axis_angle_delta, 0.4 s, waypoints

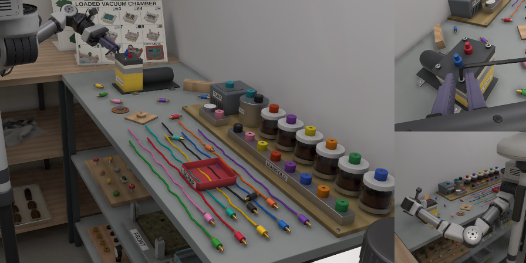R 693 287 147, 51 -72 -47, -82 -57 0, 16. Base. Camera -174 -1436 680, 54 73 -41, 82 -58 5

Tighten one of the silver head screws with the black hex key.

position: -0.7 1.0 1.0; rotation: 0.08 0.90 0.43 5.7
